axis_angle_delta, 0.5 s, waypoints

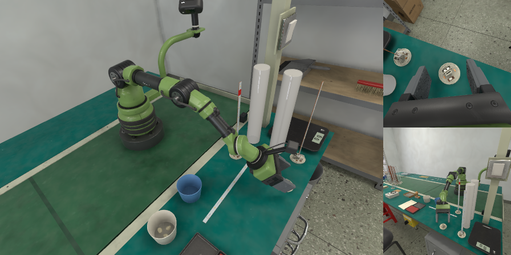R 543 103 794, 66 40 -64, 52 -86 0, 66. Camera 627 -333 1313, -55 55 -63, 75 65 -9

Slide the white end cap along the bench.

position: 1.0 0.6 -2.0; gripper: 6.2
